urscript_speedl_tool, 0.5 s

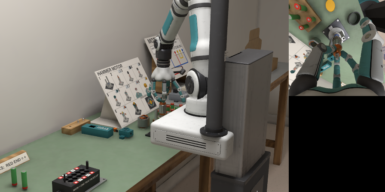R 85 571 1955, 0 100 -1, -52 -1 -85, 16, tips 0 -15 146, 89 -29 145, 10 13 146, -9 13 146, -89 -29 145. Base. Camera 1594, 0 27 96, 100 0 0

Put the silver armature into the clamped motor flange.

speedl(in_tool([0.001, -0.001, 0.021, 0.00, 0.00, 0.00]), a=5)
rq_move(253)
set_thumb([0.000, 0.000, 0.000])
set_index([0.000, 0.000, 0.000])
set_middle([0.000, 0.000, 0.000])
set_ring([0.000, 0.000, 0.000])
set_little([0.000, 0.000, 0.000])
set_base([0.000, 0.000, 0.000])
